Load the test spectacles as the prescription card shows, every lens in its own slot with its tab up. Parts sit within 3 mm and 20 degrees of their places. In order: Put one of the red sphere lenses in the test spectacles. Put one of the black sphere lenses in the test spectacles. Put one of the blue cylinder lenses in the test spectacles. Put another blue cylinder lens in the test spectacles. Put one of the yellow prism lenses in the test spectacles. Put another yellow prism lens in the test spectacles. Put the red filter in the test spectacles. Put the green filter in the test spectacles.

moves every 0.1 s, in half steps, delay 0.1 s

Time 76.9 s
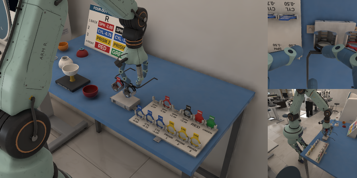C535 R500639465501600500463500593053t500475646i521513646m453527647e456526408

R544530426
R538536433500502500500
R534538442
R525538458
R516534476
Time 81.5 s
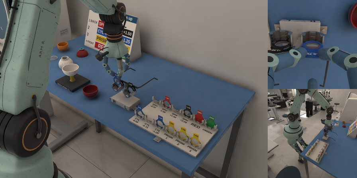C535 R480638482502600503462498592043t500482647i514509646m453527647e450527415

R505510507498498501500
R502514504
R500514500
R500514500
R500516500
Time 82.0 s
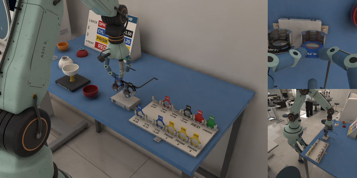C535 R481641483501600502461499592043t500482647i514509646m453527647e451529417

R500518500
hold
hold
hold
Rt500488500i508505500
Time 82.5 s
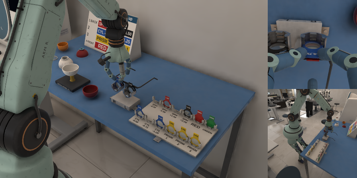C535 R481643483501600502461499592043t500482647i514509646m453527647e451530418

Rt500489498i507504499
Rt500490497i507504498
Rt500497500i505503500
Rt500502502i502501501
Rt500504502i500500502
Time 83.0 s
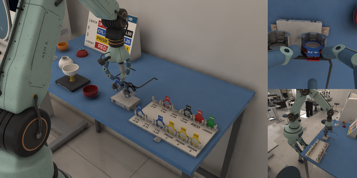C535 R481643483501600502461499592057t500471645i522513645m453527647e451530418

Ri499499501
hold
Rt500501500
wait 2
R500490500
R503478497
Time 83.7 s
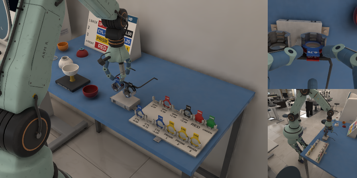C535 R481643483501600502461499592053t500475646i521513646m453527647e451529418

R517474479
R533478461500502500500
R550488444
R561500430498502501500
R564508426498504501500
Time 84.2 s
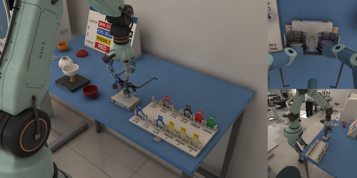C535 R490638474501600502462499592053t500475646i521513646m453527647e453526411

R565512428498504501500
R565514428
R564518426498504501500
R562522427
R561524430
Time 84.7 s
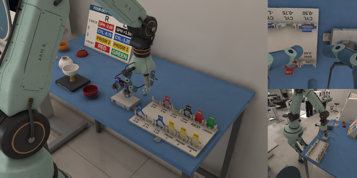C535 R508642454500600501465499594053t500475646i521513646m453527647e460526405

R558528433499502498500
R551530441
R537530455
R525528472
R511528486
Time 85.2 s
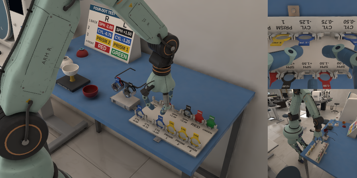C535 R521650439500600501466499594053t500475646i521513646m453527647e468529403

R503526497
R500520500
R498514501
hold
R500502500
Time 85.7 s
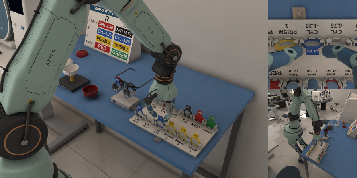C535 R522656438500600501466499594053t500475646i521513646m453527647e470531405

hold
hold
Rt500507500i493496500
hold
Rt500506500
Ri498498500
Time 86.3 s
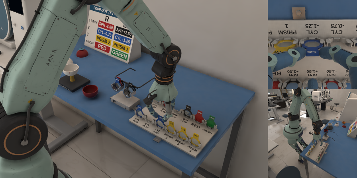C535 R522656437500600501466499594045t500481647i516510647m453527647e470531405

Rt500503500i498497500
Rt500504500i497496499
Rt500504499i496495498
Rt500505498i495494497
Rt500505497i495493497
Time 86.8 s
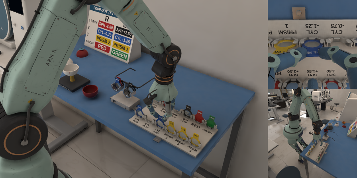C535 R522656437500600501466499594044t500483647i516510647m453527647e470531405

Ri494492496
hold
hold
R500484500
R497466503
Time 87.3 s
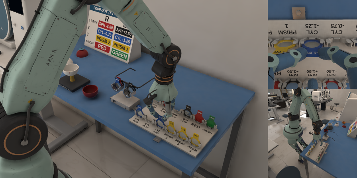C535 R522654438500600501466499594044t500483647i515509647m453527647e470530405

R487452515
R472448530
R453450547500498500500
R441458560
R437466567502498499500
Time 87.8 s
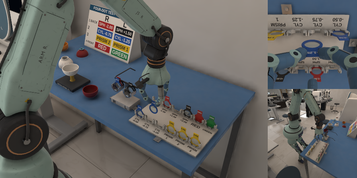C535 R512641447501600501465500594044t500483647i515509647m453527647e460525403

R436470569
R437476571503498501500
R440482572503496501500
R448492566
R460502559
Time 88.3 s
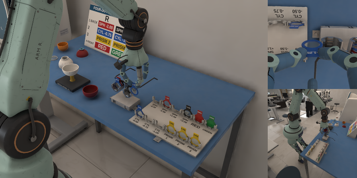C535 R496636466501600502463499593044t500483647i515509647m453527647e453524407

R477510543
R494514527
R500510511
hold
hold
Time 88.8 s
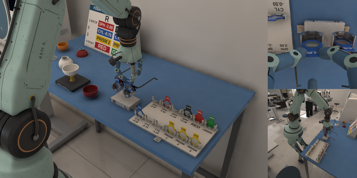C535 R492638473501600502463498593044t500483647i515509647m453527647e453526411

R504500505502504499500
R508504508500506500500
R507508506
R503512501
R500514500
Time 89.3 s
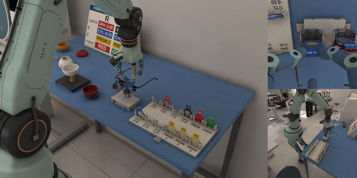C535 R494639474501600502465498594044t500483647i515509647m453527647e454527412

R500516500
R500516500
R500516500
R500510500
hold
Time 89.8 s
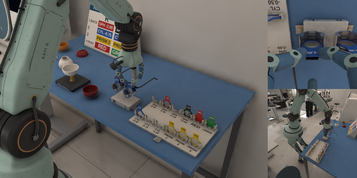C535 R494643474501600502465498594044t500483647i515509647m453527647e455528414

hold
Rt500491500i506503500
Rt500488499i509505500
Rt500489498i508505499
Rt500494500i505503500
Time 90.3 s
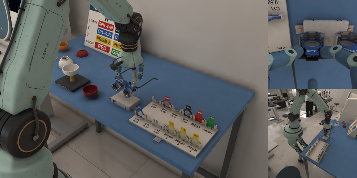C535 R494643474501600502465498594055t500472646i522513646m453527647e455528414

Rt500501501i500501500
Rt500504502i499499501
hold
Rt500503500i499499500
hold
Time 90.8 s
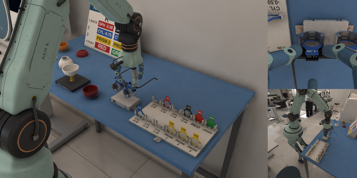C535 R494643474501600502465498594054t500475647i522513647m453527647e455528414

hold
R500488500
R503476497
R514468483
R529468468
R546478450
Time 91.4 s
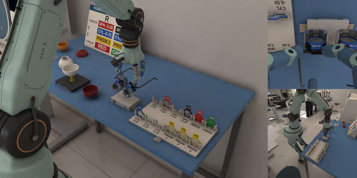C535 R497637470501600503465498594053t500475647i522513647m453527647e455526410

R558490433
R564502426
R562508427498500501500
R563514429
R565516428
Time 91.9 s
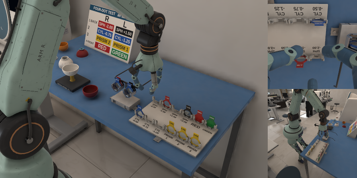C535 R514638451500600502465498594053t500475647i522513647m453527647e460525403

R565520428497502499500
R562522432
R562526432498500501500
R561528430
R557530436497500499500
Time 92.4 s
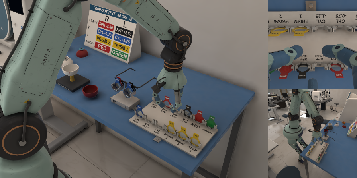C535 R531644432499600501466499594053t500475647i522513647m453527647e470529400

R550532444
R536532458
R525530472
R511528486
R503526497
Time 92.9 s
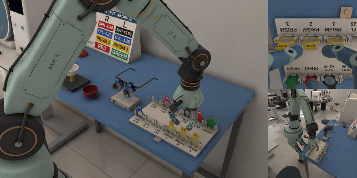C535 R541653422500600500466500594053t500475647i522513647m453527647e479533399

R498520501
R499512503
R500506500
R500502500
hold
